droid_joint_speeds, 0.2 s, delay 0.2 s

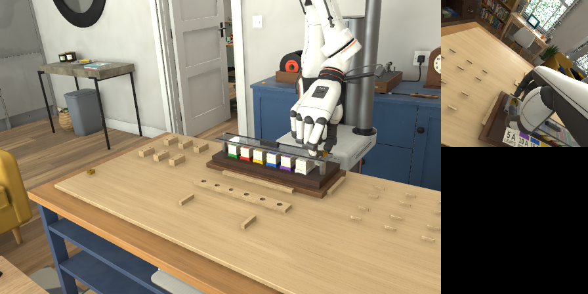R joints -35 -8 124 -48 45 49, 500 233 945, 0 0 -100, 100 -3 0, 13, tips 25 43 155, 24 91 156, 9 61 105, -14 57 94, -30 55 85. Torso joints 407. Base. Camera 1372 618 1358, -71 -60 -37, -62 78 -7

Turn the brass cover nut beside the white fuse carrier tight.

[0.00, 0.00, 0.00, 0.00, 0.00, 0.00, 0.94, -0.002, 0.017, 0.000, 0.004, -0.016, 0.003, 0.000, 0.000, 0.000, 0.000, 0.000, 0.000, 0.000, 0.000, 0.000, 0.000, 0.000, 0.000, 0.00]
